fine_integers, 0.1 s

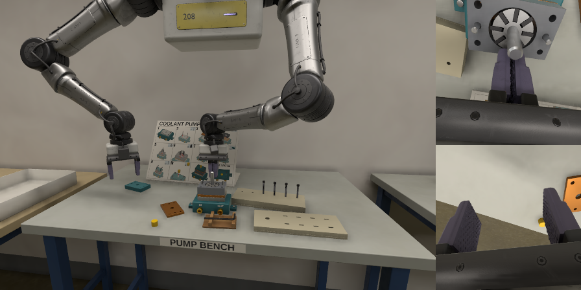R 119 -301 990, 0 0 -100, -57 82 0, 72. L 60 -2 978, 12 0 -99, -3 -100 -1, 3. Base. Camera 817 111 1240, -97 -13 -21, -13 99 -1
11923,-30072,98978,-9378,29949,-20,7183,5971,-216,97751,-31320,464,-1917,268,0,0,0

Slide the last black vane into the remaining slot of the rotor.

11910,-30085,99025,-9377,29949,-22,7183,5704,-196,97669,-31325,462,-1897,0,-3,10,-1
